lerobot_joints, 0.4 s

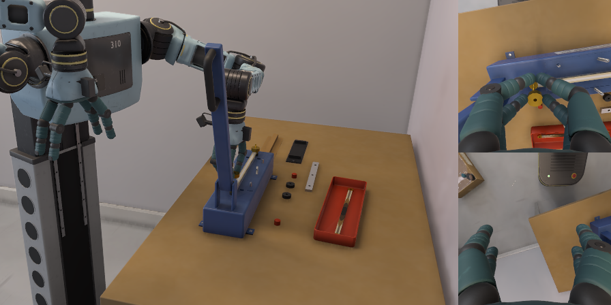R joints -3 119 24 132 -55 84 137, 329 -262 304, 0 0 -100, 0 100 0, 112, tips 19 -66 131, 19 66 131, -19 66 131, -19 -66 131. L joints 64 38 -70 111 -104 102 169, 411 116 131, -7 0 -100, -18 98 1, 0, tips 19 9 128, 19 -6 127, -19 -17 131, -19 19 131. Torso joints 708. Base. Camera 1034 -813 640, -51 77 -38, 82 57 3
{"right_j1.pos": -2.8, "right_j2.pos": 119.4, "right_j3.pos": 23.9, "right_j4.pos": 132.0, "right_j5.pos": -55.0, "right_j6.pos": 84.3, "right_j7.pos": 137.2, "right_grip.pos": 100, "right_thumb_x.pos": 18.6, "right_thumb_y.pos": -65.8, "right_thumb_z.pos": 131.2, "right_index_x.pos": 18.6, "right_index_y.pos": 65.7, "right_index_z.pos": 131.2, "right_middle_x.pos": -18.6, "right_middle_y.pos": 65.7, "right_middle_z.pos": 131.2, "right_ring_x.pos": -18.6, "right_ring_y.pos": -65.7, "right_ring_z.pos": 131.2, "left_j1.pos": 64.3, "left_j2.pos": 38.1, "left_j3.pos": -69.6, "left_j4.pos": 110.9, "left_j5.pos": -104.1, "left_j6.pos": 101.7, "left_j7.pos": 168.7, "left_grip.pos": 0, "left_thumb_x.pos": 18.8, "left_thumb_y.pos": 8.8, "left_thumb_z.pos": 128.0, "left_index_x.pos": 18.6, "left_index_y.pos": -6.3, "left_index_z.pos": 127.0, "left_middle_x.pos": -18.6, "left_middle_y.pos": -16.8, "left_middle_z.pos": 130.5, "left_ring_x.pos": -18.6, "left_ring_y.pos": 18.8, "left_ring_z.pos": 130.9, "t1.pos": 708.2, "forward.pos": 0.0, "left.pos": 0.0, "turn_left.pos": 0.0}

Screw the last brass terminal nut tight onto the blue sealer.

{"right_j1.pos": -2.8, "right_j2.pos": 119.4, "right_j3.pos": 23.9, "right_j4.pos": 132.0, "right_j5.pos": -55.0, "right_j6.pos": 84.3, "right_j7.pos": 137.3, "right_grip.pos": 100, "right_thumb_x.pos": 18.6, "right_thumb_y.pos": -65.8, "right_thumb_z.pos": 131.2, "right_index_x.pos": 18.6, "right_index_y.pos": 65.7, "right_index_z.pos": 131.2, "right_middle_x.pos": -18.6, "right_middle_y.pos": 65.7, "right_middle_z.pos": 131.2, "right_ring_x.pos": -18.6, "right_ring_y.pos": -65.7, "right_ring_z.pos": 131.2, "left_j1.pos": 63.7, "left_j2.pos": 38.0, "left_j3.pos": -69.7, "left_j4.pos": 110.9, "left_j5.pos": -104.4, "left_j6.pos": 101.0, "left_j7.pos": 169.8, "left_grip.pos": 0, "left_thumb_x.pos": 18.8, "left_thumb_y.pos": 8.4, "left_thumb_z.pos": 127.9, "left_index_x.pos": 18.6, "left_index_y.pos": -5.5, "left_index_z.pos": 126.8, "left_middle_x.pos": -18.6, "left_middle_y.pos": -5.2, "left_middle_z.pos": 126.3, "left_ring_x.pos": -18.6, "left_ring_y.pos": 7.2, "left_ring_z.pos": 127.0, "t1.pos": 708.2, "forward.pos": 0.0, "left.pos": 0.0, "turn_left.pos": 0.0}
